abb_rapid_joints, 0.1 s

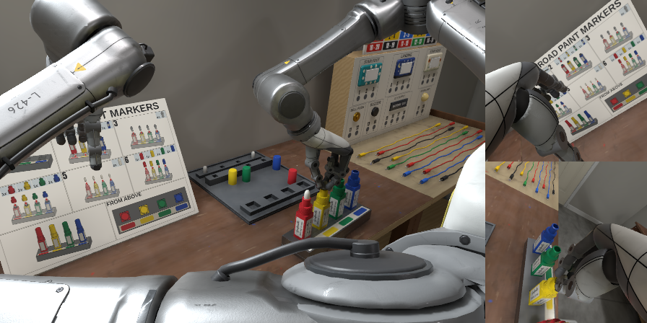R joints 110 47 -113 107 -71 98 -1, 469 -199 148, -2 -5 -100, -34 -94 6, 1, tips 17 42 134, 26 60 135, 7 58 135, -11 46 60. L joints 64 61 -39 123 61 -98 65, 635 228 274, 0 0 -100, -100 0 0, 104, tips 9 10 133, 25 -112 135, 7 -113 135, -11 -113 131. Torso joints 690. Base. Camera 41 371 530, 70 -56 -44, -61 -79 3
T_ROB_R: MoveAbsJ [109.8,47.3,-112.6,106.9,-71.2,97.7,-0.8], vmax, fine, tool0;
T_ROB_R: g_MoveTo 0.8;
T_ROB_R: Set_thumb [17.2,42.2,134.2];
T_ROB_R: Set_index [26.3,60.2,135.5];
T_ROB_R: Set_middle [6.8,58.2,135.4];
T_ROB_R: Set_ring [-10.8,46.2,60.4];
T_ROB_L: MoveAbsJ [64.3,60.7,-38.6,123.4,61.2,-97.7,65.5], vmax, fine, tool0;
T_ROB_L: g_MoveTo 103.7;
T_ROB_L: Set_thumb [8.8,9.9,133.1];
T_ROB_L: Set_index [24.9,-112.5,134.8];
T_ROB_L: Set_middle [6.5,-112.6,135.3];
T_ROB_L: Set_ring [-11.4,-113.3,131.3];
Set_torso [690.0];
Set_base [0.0,0.0,0.0];

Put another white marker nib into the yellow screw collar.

T_ROB_R: Set_thumb [17.2,42.4,135.3];
T_ROB_R: Set_index [26.3,61.2,135.5];
T_ROB_R: Set_middle [6.8,59.2,135.4];
T_ROB_R: Set_ring [-10.8,45.4,60.9];
Set_base [0.0,0.1,0.0];
